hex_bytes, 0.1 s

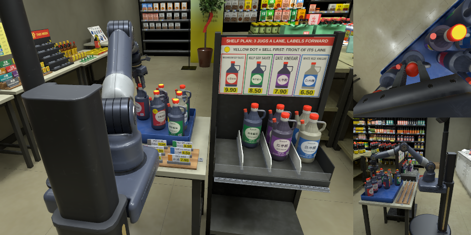R -218 424 1316, 11 98 17, 82 0 -57, 30. Base. Camera 642, -1 44 90, 100 2 0

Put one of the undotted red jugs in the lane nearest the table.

800804800800800800FE8800800800
